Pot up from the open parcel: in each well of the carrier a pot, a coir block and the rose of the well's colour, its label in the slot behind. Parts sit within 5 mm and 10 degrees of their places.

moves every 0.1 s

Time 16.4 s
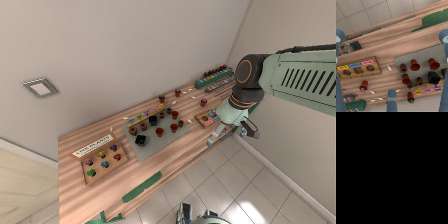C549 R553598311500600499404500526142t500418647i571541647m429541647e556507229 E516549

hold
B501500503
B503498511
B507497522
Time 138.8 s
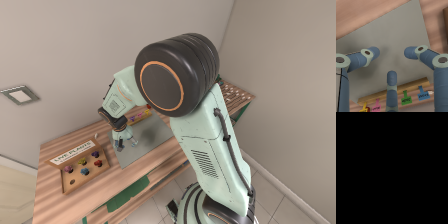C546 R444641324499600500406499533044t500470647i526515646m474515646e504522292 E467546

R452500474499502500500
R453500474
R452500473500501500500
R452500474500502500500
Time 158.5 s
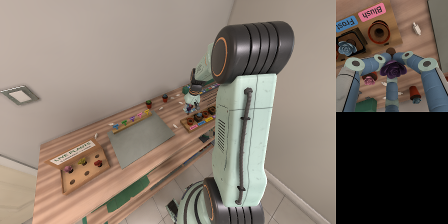C546 R535634382493600502406493535004t500490646i509505646m492505646e538521309 E467546

R550500523500496499500
R549500523500496499500
R550500523500496499500
R550500522500496500500i496498498m504499498
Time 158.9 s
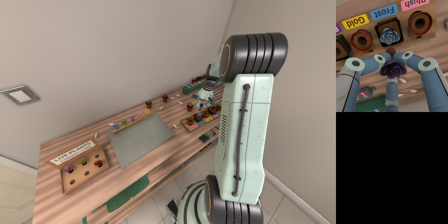C546 R556634392493600501404493528004t500490646i509505646m492505646e546526317 E467546

R549501522500496500500t500501499
R550501523500497499500i496499498
R548501522500497499500t500501500i497499499
R542502519
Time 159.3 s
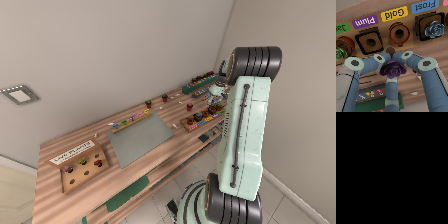C546 R580634403493600500403493523004t500490646i509505646m492505646e557535326 E467546

R535504516500498500500
R522508510t500502499i495498498m504498498
R511512505
R504509502i496499498
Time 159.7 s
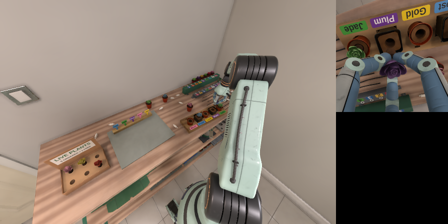C546 R588638406492600499403492521004t500490646i509505646m492505646e563542332 E467546

Rt500501499i497499498m503499498
hold
hold
R500509500502500502500m502498499
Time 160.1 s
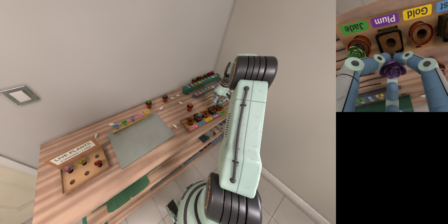C546 R589639407492600500403492521004t500490645i509505646m492506645e563542332 E467546

R501518500504500504500
R501520500503500504500
R501517500502500502500
R500514500501500501500
